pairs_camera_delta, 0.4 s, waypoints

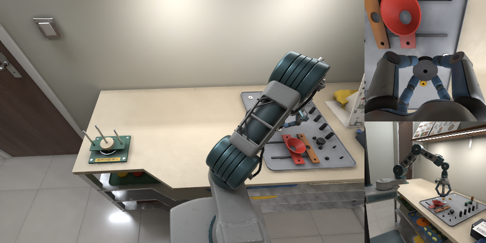R 461 -3 827, 0 62 79, -74 -53 42, 50, tips 0 -35 156, 35 0 157, 0 34 157, -34 0 157. Base. Head -3 52. Camera 730, 0 -62 -78

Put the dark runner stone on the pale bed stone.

position x=-147 y=-2 z=-34 rotation rx=-0.4 ry=-0.2 rz=+0.2 grip=-15 thumb thumb_x=+0 thumb_y=+9 thumb_z=-3 index index_x=-17 index_y=+0 index_z=-6 middle middle_x=+0 middle_y=-17 middle_z=-6 ring ring_x=+16 ring_y=+0 ring_z=-6 | base forward=+0 left=+0 turn_left=+0.0 | head pan=+0.1 tilt=+0.0
